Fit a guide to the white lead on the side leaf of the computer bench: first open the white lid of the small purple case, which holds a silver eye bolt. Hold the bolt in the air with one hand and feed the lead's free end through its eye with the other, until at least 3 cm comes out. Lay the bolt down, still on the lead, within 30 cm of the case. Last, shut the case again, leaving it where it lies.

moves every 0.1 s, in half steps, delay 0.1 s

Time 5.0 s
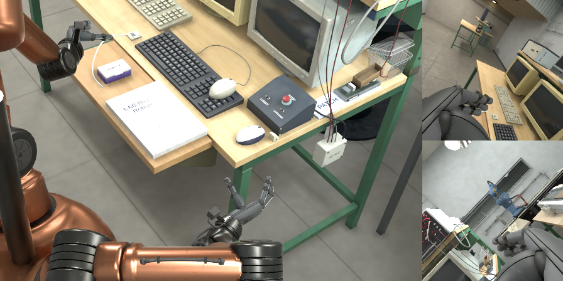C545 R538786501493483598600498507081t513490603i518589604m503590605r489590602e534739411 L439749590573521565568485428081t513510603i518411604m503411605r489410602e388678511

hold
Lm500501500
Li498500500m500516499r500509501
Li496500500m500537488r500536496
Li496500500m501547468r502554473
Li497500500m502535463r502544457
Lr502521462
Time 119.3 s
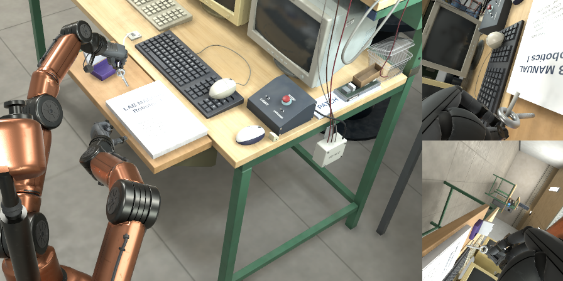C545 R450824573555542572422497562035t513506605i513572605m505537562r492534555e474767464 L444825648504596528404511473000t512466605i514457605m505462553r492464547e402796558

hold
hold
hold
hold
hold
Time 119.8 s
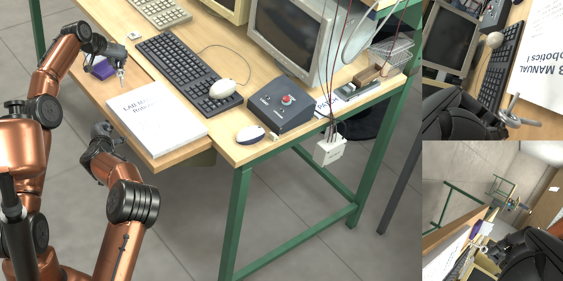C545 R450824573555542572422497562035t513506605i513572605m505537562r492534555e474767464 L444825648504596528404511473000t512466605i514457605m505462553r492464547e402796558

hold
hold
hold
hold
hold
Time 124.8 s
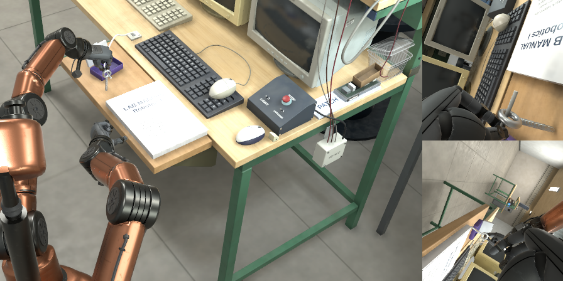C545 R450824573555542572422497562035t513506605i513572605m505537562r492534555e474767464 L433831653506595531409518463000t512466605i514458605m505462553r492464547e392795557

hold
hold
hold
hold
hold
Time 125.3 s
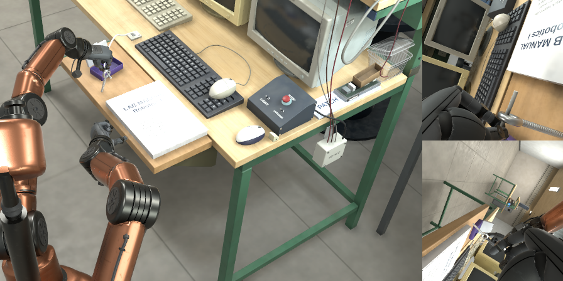C545 R450824573555542572422497562035t513506605i513572605m505537562r492534555e474767464 L433831653506595531409518463000t512466605i514458605m505462553r492464547e392795557

hold
hold
hold
hold
hold
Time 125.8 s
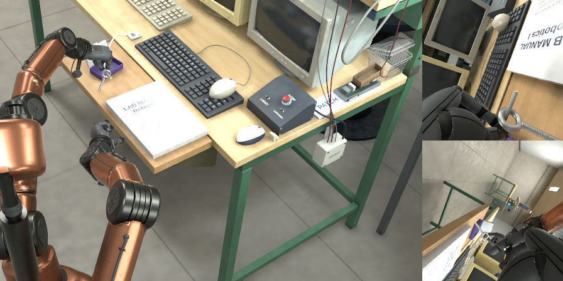C545 R450824573555542572422497562035t513506605i513572605m505537562r492534555e474767464 L433831653506595531409518463000t512466605i514458605m505462553r492464547e392795557

hold
hold
hold
hold
hold
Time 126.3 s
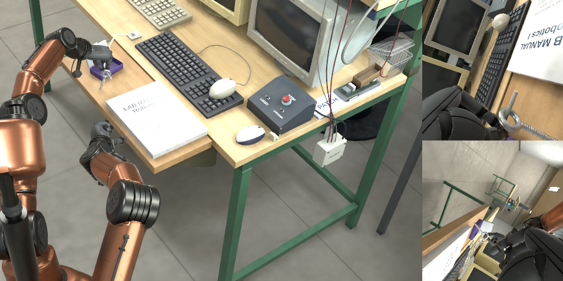C545 R450824573555542572422497562035t513506605i513572605m505537562r492534555e474767464 L433831653506595531409518463000t512466605i514458605m505462553r492464547e392795557

hold
hold
hold
hold
hold
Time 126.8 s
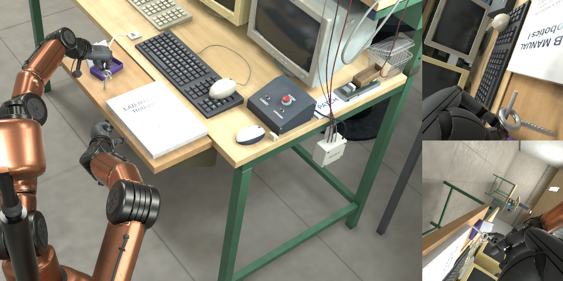C545 R450824573555542572422497562035t513506605i513572605m505537562r492534555e474767464 L433831653506595531409518463000t512466605i514458605m505462553r492464547e392795557

hold
hold
hold
hold
hold
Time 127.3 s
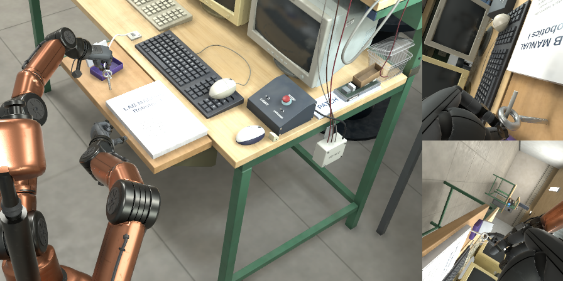C545 R450824573555542572422497562035t513506605i513572605m505537562r492534555e474767464 L433831653506595531409518463000t512466605i514458605m505462553r492464547e392795557

hold
hold
hold
hold
hold
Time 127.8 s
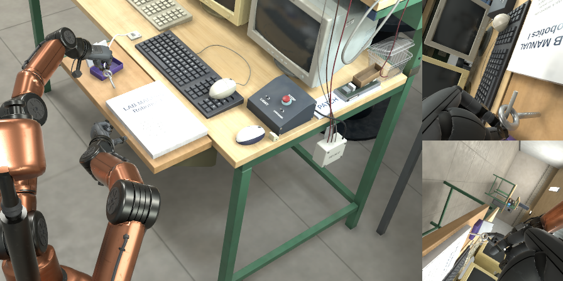C545 R450824573555542572422497562035t513506605i513572605m505537562r492534555e474767464 L433831653506595531409518463000t512466605i514458605m505462553r492464547e392795557

hold
hold
hold
hold
hold
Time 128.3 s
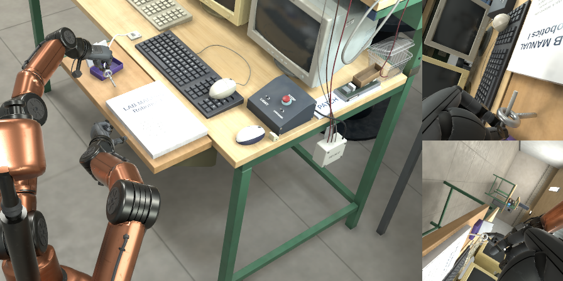C545 R450824573555542572422497562035t513506605i513572605m505537562r492534555e474767464 L433831653506595531409518463000t512466605i514458605m505462553r492464547e392795557

hold
hold
hold
hold
hold
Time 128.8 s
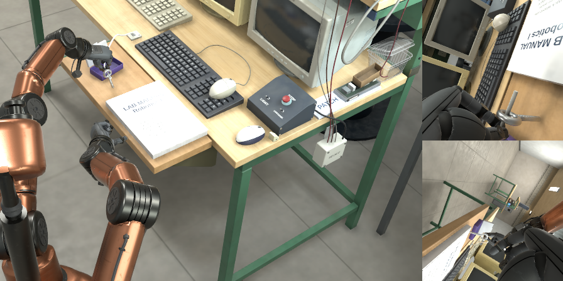C545 R450824573555542572422497562035t513506605i513572605m505537562r492534555e474767464 L433831653506595531409518463000t512466605i514458605m505462553r492464547e392795557

hold
hold
hold
hold
hold
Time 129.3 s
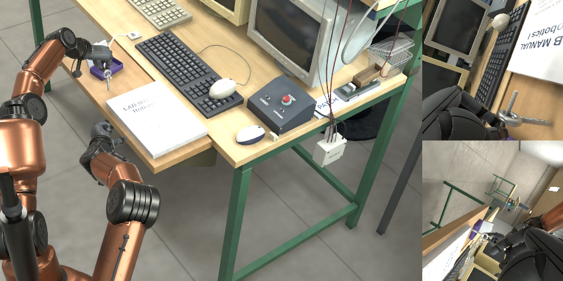C545 R450824573555542572422497562035t513506605i513572605m505537562r492534555e474767464 L433831653506595531409518463000t512466605i514458605m505462553r492464547e392795557

hold
hold
hold
hold
hold
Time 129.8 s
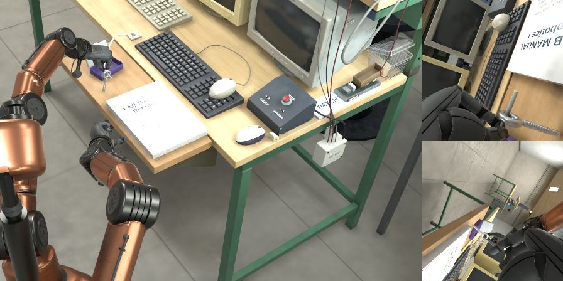C545 R450824573555542572422497562035t513506605i513572605m505537562r492534555e474767464 L433831653506595531409518463000t512466605i514458605m505462553r492464547e392795557

hold
hold
hold
hold
hold
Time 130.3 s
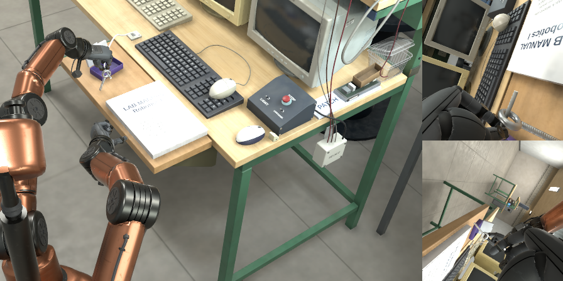C545 R450824573555542572422497562035t513506605i513572605m505537562r492534555e474767464 L433831653506595531409518463000t512466605i514458605m505462553r492464547e392795557

hold
hold
hold
hold
hold
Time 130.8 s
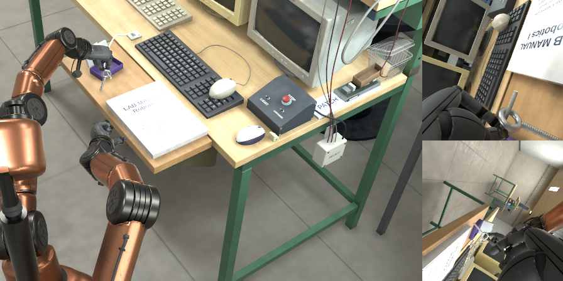C545 R450824573555542572422497562035t513506605i513572605m505537562r492534555e474767464 L433831653506595531409518463000t512466605i514458605m505462553r492464547e392795557

hold
hold
hold
hold
hold
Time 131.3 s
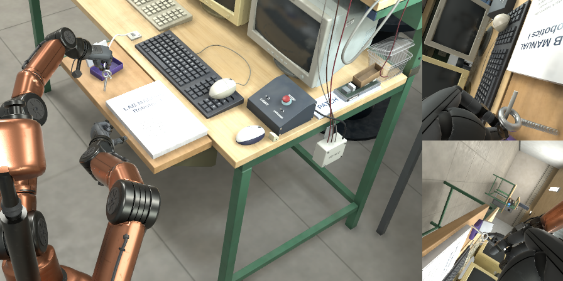C545 R450824573555542572422497562035t513506605i513572605m505537562r492534555e474767464 L433831653506595531409518463000t512466605i514458605m505462553r492464547e392795557

hold
hold
hold
hold
hold
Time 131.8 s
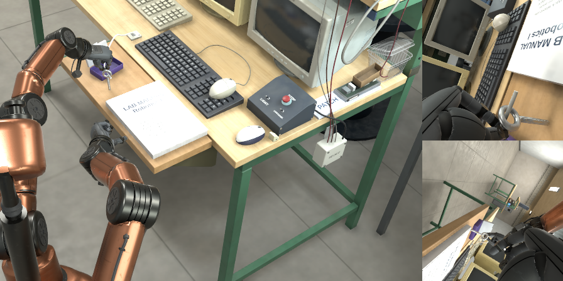C545 R450824573555542572422497562035t513506605i513572605m505537562r492534555e474767464 L433831653506595531409518463000t512466605i514458605m505462553r492464547e392795557

hold
hold
L497500500
L496500501
L496500501
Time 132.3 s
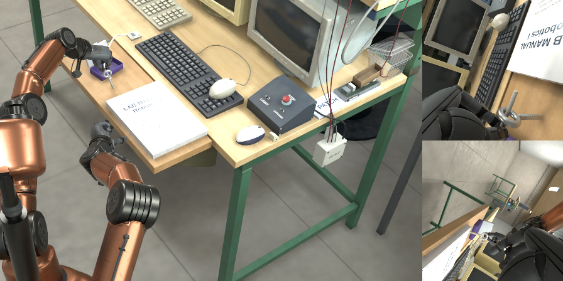C545 R450824573555542572422497562035t513506605i513572605m505537562r492534555e474767464 L432831653506595531409518463000t512466605i514458605m505462553r492464547e392795557

L498500501500498500500
L497500502
L496500501
L496502501
hold
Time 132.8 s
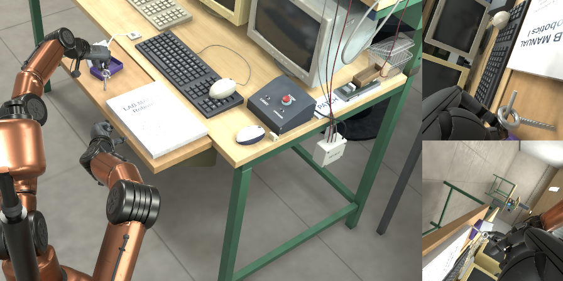C545 R450824573555542572422497562035t513506605i513572605m505537562r492534555e474767464 L431832653506595531409518462000t512466605i514458605m505462553r492464547e392796557

L500500500500498500500
hold
hold
L499498498
L498496497
L497494492
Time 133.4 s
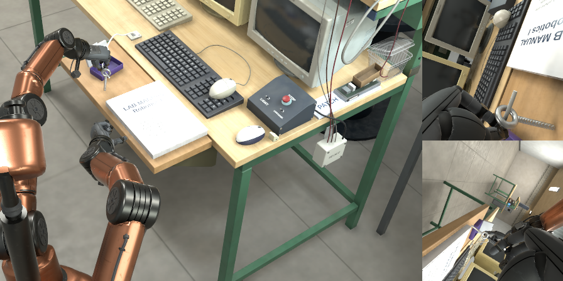C545 R450824573555542572422497562035t513506605i513572605m505537562r492534555e474767464 L431832654506595531410518461000t512466605i514458605m505462553r492464547e392796557

L496490491
L494486492502500499500
L492480496503498498500
L493474500503496498500
L491470504505494496500
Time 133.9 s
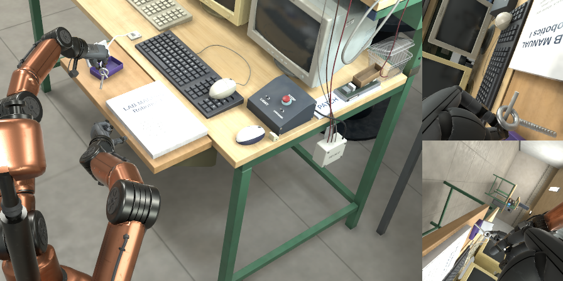C545 R450824573555542572422497562035t513506605i513572605m505537562r492534555e474767464 L430829652506595532410519460000t512466605i514457605m505462553r492464547e390792555

L484470509508488497500
L478474514509482496500
L475482516508478494500
L471486519510476493500
L471490519510478493500
